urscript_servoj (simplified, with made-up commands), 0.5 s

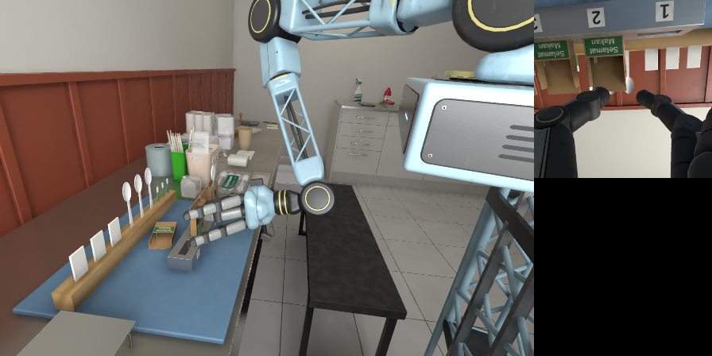R joints 29 85 6 133 -40 -101 -112, 563 -24 131, 94 24 -23, -22 97 11, 35, tips 0 -30 176, 30 123 159, 0 28 178, -30 122 160. Torso joints 723. Base. Camera 200 513 482, 34 -86 -37, -92 -39 7
servoj([0.5140, 1.4775, 0.1008, 2.3176, -0.7061, -1.7654, -1.9578])
rq_move(196)
set_thumb([0.000, -0.030, 0.176])
set_index([0.030, 0.123, 0.159])
set_middle([0.000, 0.028, 0.178])
set_ring([-0.030, 0.122, 0.160])
set_torso([0.723])
set_base([0.000, 0.000, 0.0000])

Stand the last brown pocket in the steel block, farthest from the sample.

servoj([0.6660, 1.2592, 0.2714, 2.4630, -0.5706, -1.4179, -1.4681])
rq_move(144)
set_thumb([0.000, -0.046, 0.176])
set_index([0.030, 0.125, 0.157])
set_middle([0.000, 0.043, 0.178])
set_ring([-0.030, 0.125, 0.157])
set_torso([0.720])
set_base([0.000, 0.000, 0.0004])
